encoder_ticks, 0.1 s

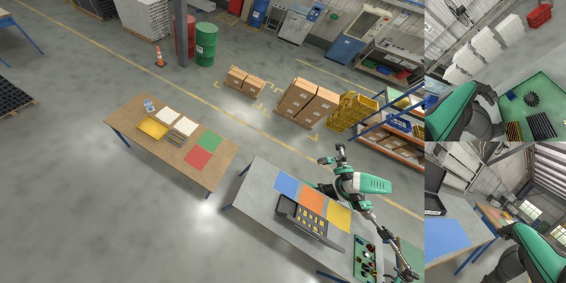R joints 20 111 42 125 87 -68 53, 498 -250 316, 43 0 -90, 90 0 43, 96, tips 15 -12 123, 21 106 124, 4 106 125, -13 107 122, -28 104 102. L joints 112 120 -64 64 73 -80 1, 165 841 137, -1 -1 -100, -49 -87 2, 41, tips 15 -19 124, 24 -75 125, 6 -75 125, -10 -40 66, -21 -39 59. Torso joints 116. Base. Camera 2000 286 1737, -13 -49 -86, -99 4 12
2278,3310,2525,3472,3041,1274,2645,96,15,-12,123,21,106,124,4,106,125,-13,107,122,-28,104,102,3328,3409,1320,2781,2877,1142,2062,41,15,-19,124,24,-75,125,6,-75,125,-10,-40,66,-21,-39,59,116,0,0,2048

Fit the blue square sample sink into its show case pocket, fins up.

2277,3310,2525,3472,3041,1274,2645,96,15,-12,123,21,106,124,4,106,125,-13,107,122,-28,104,102,3311,3325,1307,2669,2857,1195,2056,44,15,-17,124,23,-76,125,6,-76,125,-10,-40,67,-21,-39,60,116,0,0,2048
